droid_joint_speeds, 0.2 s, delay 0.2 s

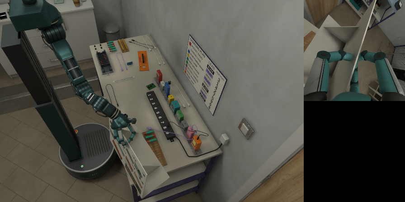R joints 74 38 84 28 -80 85, 273 -614 304, -3 -69 -72, -98 -12 15, 0, tips 0 -12 136, 5 3 137, -5 3 138. Torso joints 824. Base. Camera 193 -1159 1298, 24 59 -77, 93 -36 1

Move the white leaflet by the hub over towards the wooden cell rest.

[0.13, 0.27, -0.59, 0.12, 0.21, -0.27, 0.94, 0.000, 0.000, 0.000, 0.000, 0.000, 0.000, 0.000, 0.000, 0.000, 0.000, 0.000, 0.000, 0.00]
